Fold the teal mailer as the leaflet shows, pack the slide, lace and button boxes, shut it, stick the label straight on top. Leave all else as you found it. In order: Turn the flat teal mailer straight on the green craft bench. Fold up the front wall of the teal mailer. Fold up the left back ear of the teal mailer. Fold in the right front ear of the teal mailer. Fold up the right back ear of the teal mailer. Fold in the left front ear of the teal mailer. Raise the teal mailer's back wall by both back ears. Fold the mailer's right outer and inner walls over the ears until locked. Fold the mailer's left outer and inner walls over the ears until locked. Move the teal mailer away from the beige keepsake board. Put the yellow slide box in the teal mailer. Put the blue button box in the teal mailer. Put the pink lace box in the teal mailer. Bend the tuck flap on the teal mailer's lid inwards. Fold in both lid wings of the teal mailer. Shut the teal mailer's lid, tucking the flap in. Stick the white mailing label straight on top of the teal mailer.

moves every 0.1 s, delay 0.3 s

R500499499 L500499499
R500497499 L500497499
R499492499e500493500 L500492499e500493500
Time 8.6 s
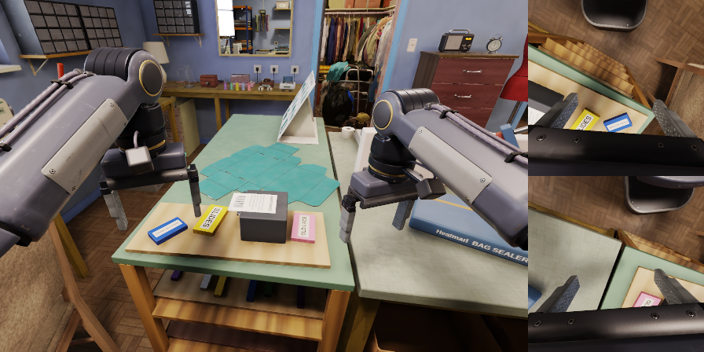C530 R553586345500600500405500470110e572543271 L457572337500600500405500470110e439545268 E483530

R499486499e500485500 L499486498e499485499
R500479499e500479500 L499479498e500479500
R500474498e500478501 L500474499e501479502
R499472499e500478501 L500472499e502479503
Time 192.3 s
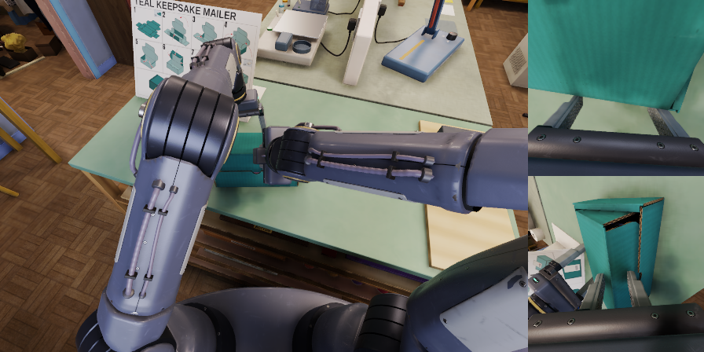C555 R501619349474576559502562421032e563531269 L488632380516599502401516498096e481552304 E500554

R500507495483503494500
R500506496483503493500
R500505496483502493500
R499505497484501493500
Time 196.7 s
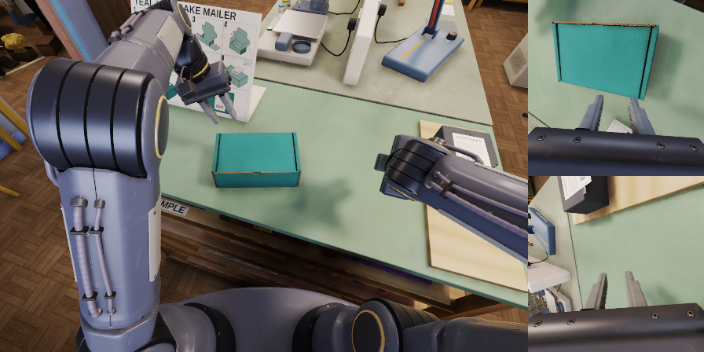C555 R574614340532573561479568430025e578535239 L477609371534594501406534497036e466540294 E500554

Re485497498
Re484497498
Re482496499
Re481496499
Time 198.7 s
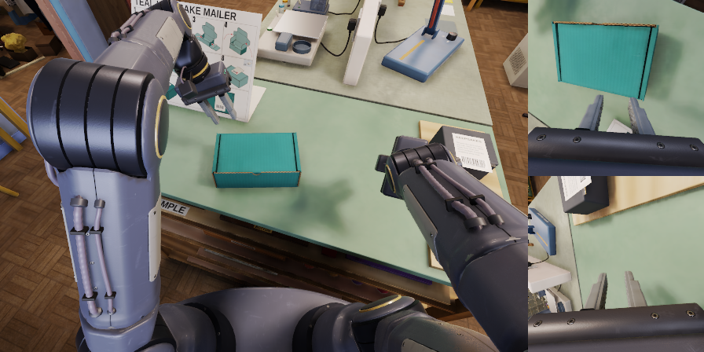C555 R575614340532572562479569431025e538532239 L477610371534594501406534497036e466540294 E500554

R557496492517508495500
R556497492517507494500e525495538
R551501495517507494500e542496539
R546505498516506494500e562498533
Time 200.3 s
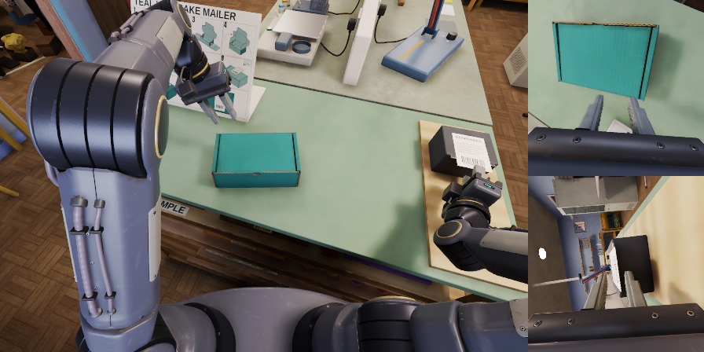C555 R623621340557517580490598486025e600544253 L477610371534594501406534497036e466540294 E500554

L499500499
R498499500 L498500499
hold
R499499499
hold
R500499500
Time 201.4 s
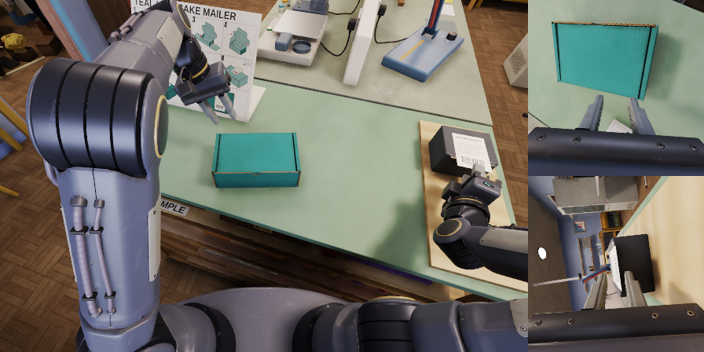C555 R624621341557517580490598486025e601545254 L477610371534594501406534497036e466540294 E500554

R502499502
L499499499
hold
hold
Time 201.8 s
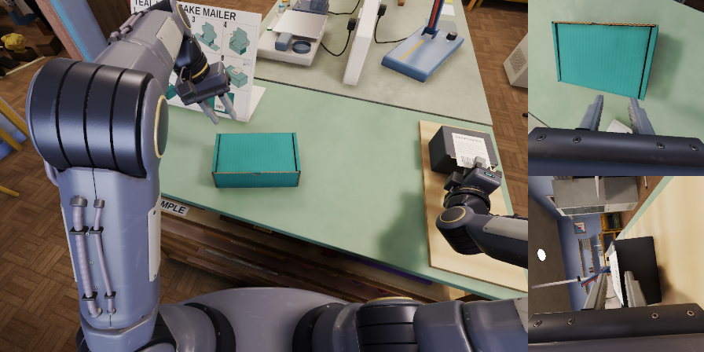C555 R628622347558518580490598486025e606549255 L477610371534594501406534497036e466540294 E500554

R499499499500500500484
hold
hold
hold
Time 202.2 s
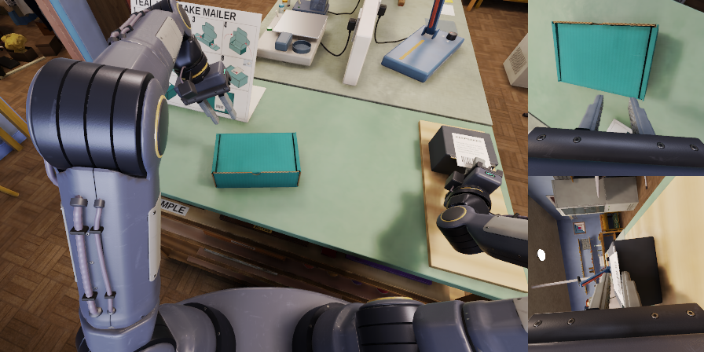C555 R628622347558518580490598486016e606549255 L477610371534594501406534497036e466541294 E500554

hold
hold
R499484499
R497471500
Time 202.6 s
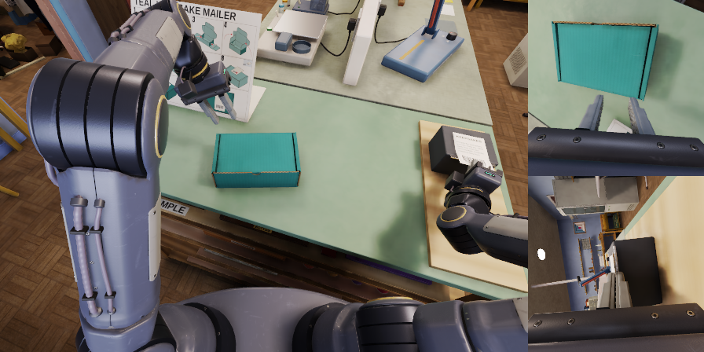C555 R628622347558517580490598486000e606549255 L477610371534594501406534497036e466541294 E500554

R486470507500499500500
R475478515500498500500
R464486523500497500500e504502506
R456492526500497500500e522514513
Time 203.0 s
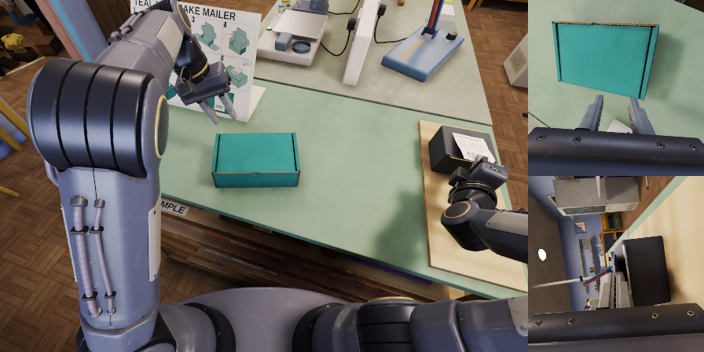C555 R628616347558517580490598486000e598542255 L477610371534594501406534497036e466541294 E500554

R451496525500497499500e530520522
R446498524500496499500e529524532
R445499520500496499500e524524539
R446499516500496499500e516523544
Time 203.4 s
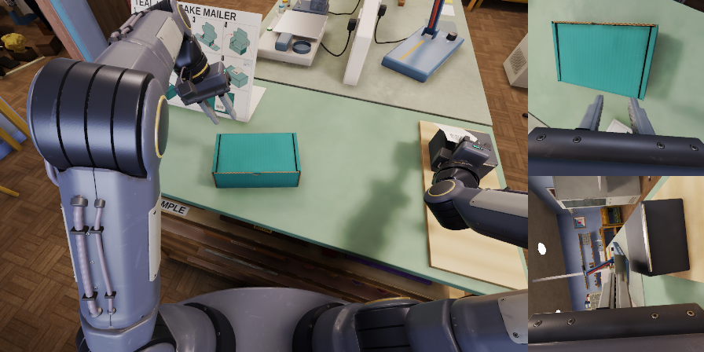C555 R614610356555518582490598485000e596541257 L477610371534594501406534497036e466541294 E500554

R444499511500496500500e507521547
R442500506500496500500e499519549
R441500502500496499500e491518551
R441500498500496499500
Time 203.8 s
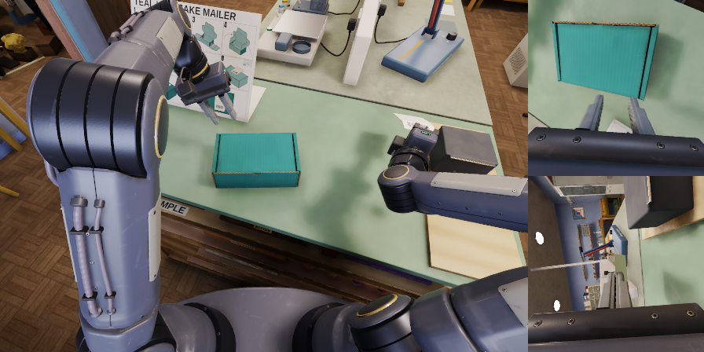C555 R592610365551517584493598484000e606551273 L477610371534594501406534497036e466540294 E500554

R443500493501496500500e470503543
R444500488501496500500e457492535
R444501483500496499500e449487529
R445501479500496499500e445485523
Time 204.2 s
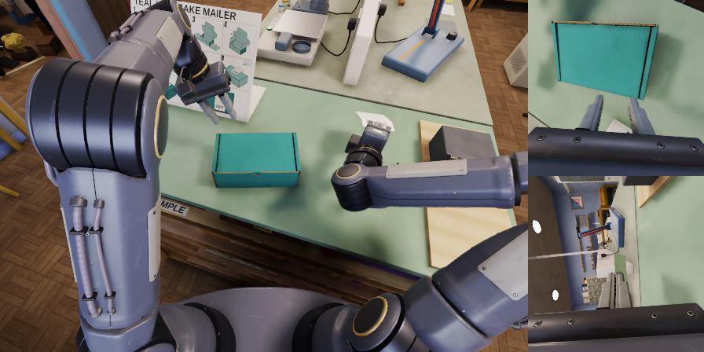C555 R567610366546517587494598483000e602558293 L477610371534594501406534497036e466540293 E500554

R448501475500496500500e443486516
R449501473499496500500e442486509 L502500499
R448502477499496500500e440488505 L511503500500500505500
R447502485500496499500e440491500 L521506500500500509500
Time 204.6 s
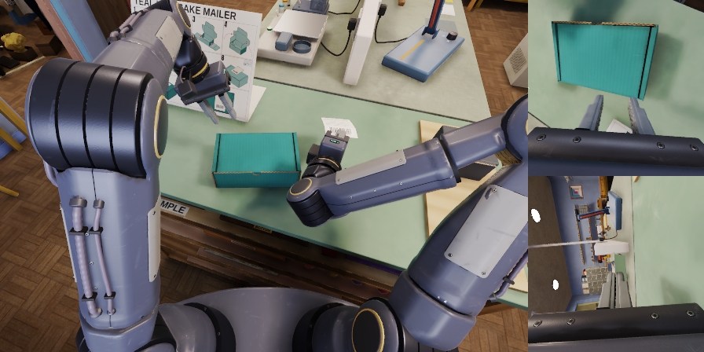C555 R544611359542516589496599484000e582553306 L477610371534594501406534497036e466540293 E500554

R445503494500496499500e440493496 L527507501500500512500
R445504500499496500500e445495492 L527507501500500512503
R452508501498497500500e452498491 L527507501500500512500
R465513500497497500500e463501491 L527507501500500511504
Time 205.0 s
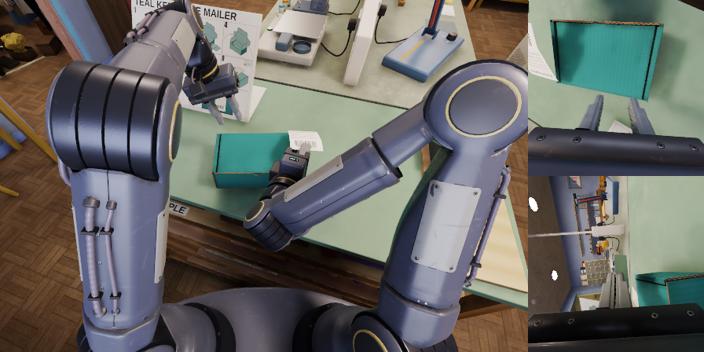C555 R523612350537516592498599483000e557548308 L482611371528596501404528498036e471542293 E500554

R480520497496498500500e475505498 L527507501500500512500
R493523495495499500500 L525506500500500511500
R500517496 L517504500500500507500
hold
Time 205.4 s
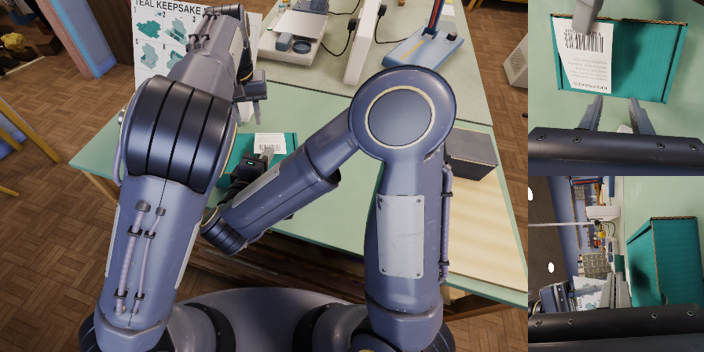C555 R505615350534518592499598482000e536547305 L491614372513599501401513497038e483546294 E500554

hold
hold
R500499499501500500510 L501504498
R500498499503500500509e494499497 L501509496
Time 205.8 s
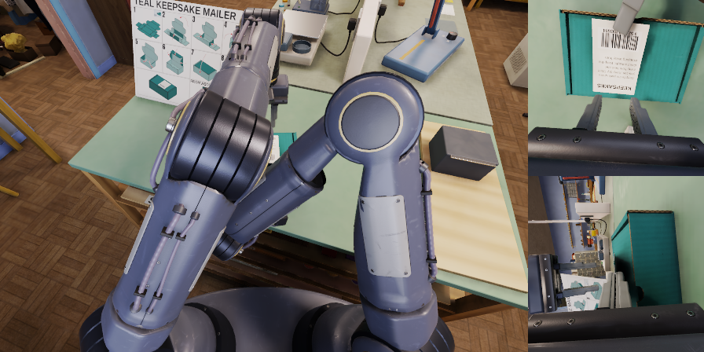C555 R502622349533522592499597477000e532550306 L500616373500600500400500497040e490551295 E500554

Re497502501 L501508496
Re504506509
R500499499500500500511e508510514
R500498499502500500500 L501503498
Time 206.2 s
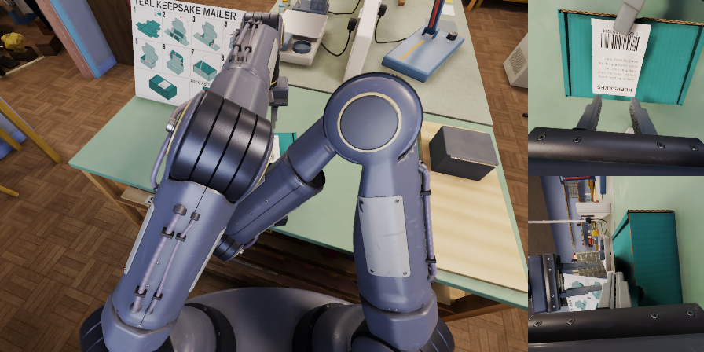C555 R502622349532521592499597478000e531549306 L500617373500600500400500497040e491551295 E500554

R500498499504500500500 L502508496
Re494499497 L502512496
L501513498
R500498499 L500515498
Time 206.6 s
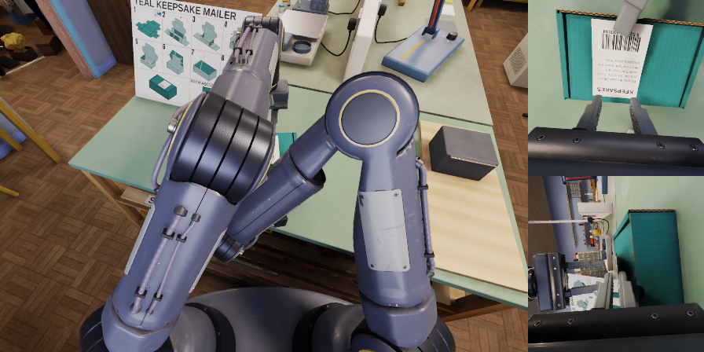C555 R502621349532519593499598480008e533552309 L500619372500600500400500497040e491551294 E500554

R500499499501500500500 L500515499
R497498491503500500500 L500511499
R493498481505500500494e481500492
R493493484502500502500e489492485 L500505499
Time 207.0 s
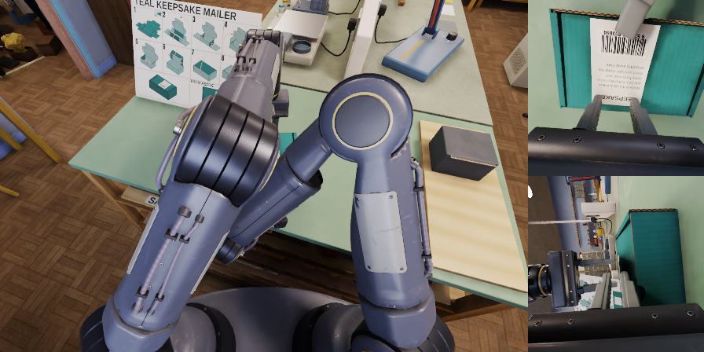C555 R502621349532517593499598483014e531552308 L501625371500600500400500497040e492552294 E500554

R497487496497500505493e509482481
R501490513490500507500e527481487
R503499526485500507491
R504504533483500506500
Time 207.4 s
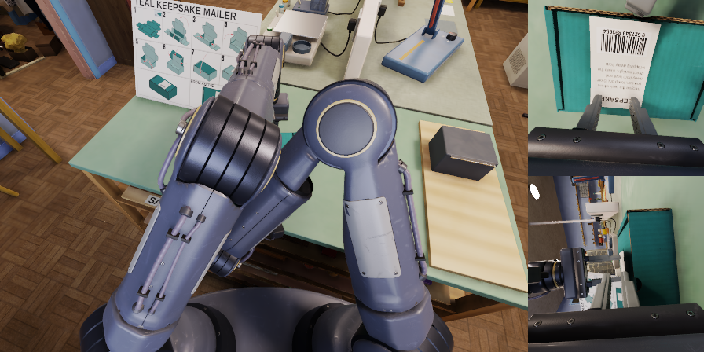C555 R500621345532513594499599487014e527551306 L501627372500600501400500497040e492552295 E500554

R503505534483500506500
R503505534482500506500
R503506533483499506500
R503508524488499505500
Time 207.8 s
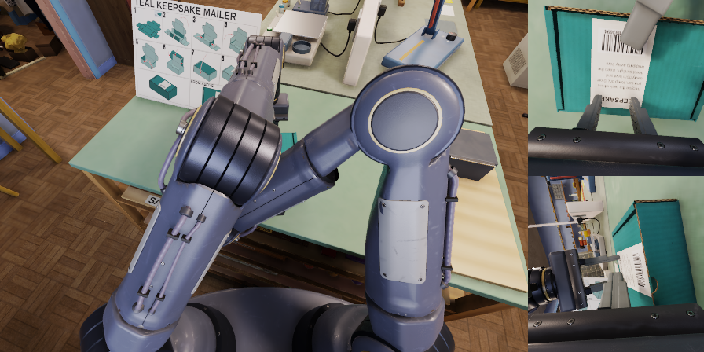C555 R500618352531530590490595471000e539545303 L501627372500600501400500497040e492552295 E500554

R502513511494500503500
R500512496498500501500
R500508484
R500504476
